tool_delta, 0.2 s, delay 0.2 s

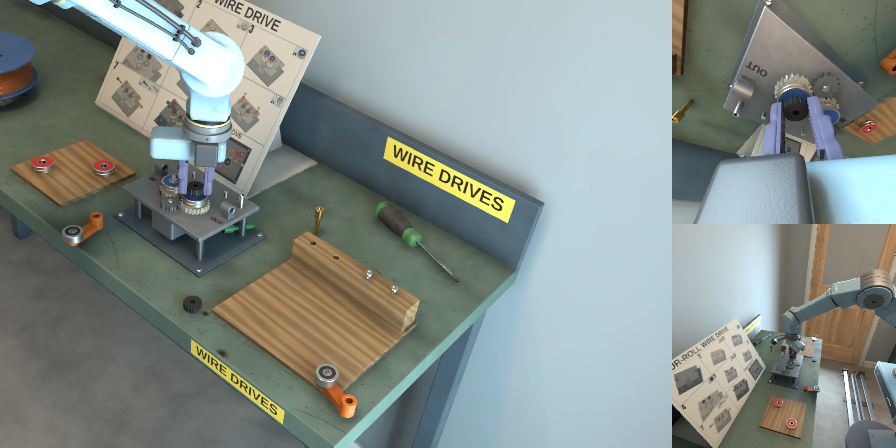R -113 614 905, -2 100 -1, -99 -2 -14, 24. Base. Camera 707, 8 59 81, 99 -14 0

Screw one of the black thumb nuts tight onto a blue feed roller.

R512504502500501606476 B500500500
